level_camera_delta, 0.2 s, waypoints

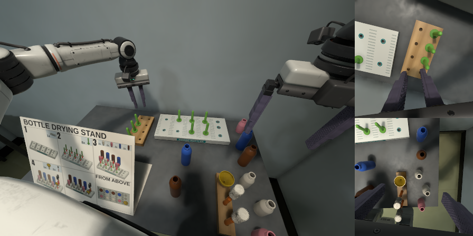R 251 248 196, 0 100 0, 94 0 -35, 128. L -186 389 501, 0 100 6, -96 1 -28, 29. Base. Head 20 44. Camera 560, 0 70 72, 100 0 0

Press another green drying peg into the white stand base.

R500500500 L467526502494493500500 E500500
